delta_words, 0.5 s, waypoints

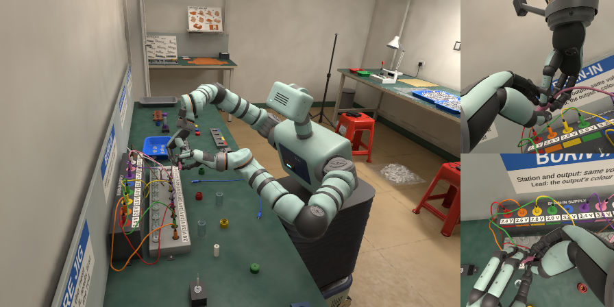R -144 498 909, 33 66 -67, -83 55 13, 5, tips 13 29 104, 20 47 105, 6 46 105. L -136 499 896, -81 57 14, 58 74 35, 21, tips 12 -22 105, 20 -56 106, 5 -56 105. Base. Camera 747, 2 45 89, 100 -5 0

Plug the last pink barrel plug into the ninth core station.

R left 4 down 4 away 14 tipaway 2 ccw 3 tipleft 3 close 5t501511497i499494498m499495497 L right 21 up 15 near 4 open 1t500500500i500500500m500500500 B500500500
